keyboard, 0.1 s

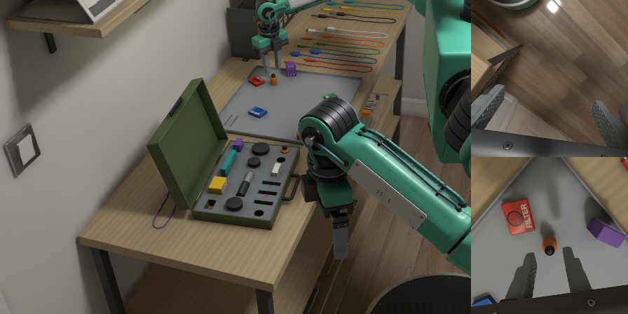R 17 1049 1931, 1 100 0, 84 0 54, 34. L 86 774 840, 1 100 0, 14 0 -99, 110. Base. Camera 1118, -6 59 81, 99 10 0

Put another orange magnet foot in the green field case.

R> f11
